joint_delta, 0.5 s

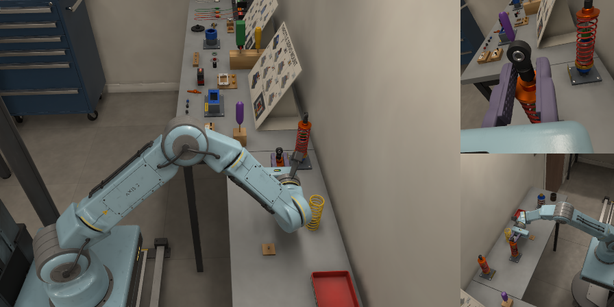R joints -26 50 -29 91 65 131 -2, 622 270 193, 1 100 6, 100 -1 1, 22. Torso joints 488. Camera 461 -516 918, 1 74 -67, 100 -2 -1

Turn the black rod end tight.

R488500472483502475539500
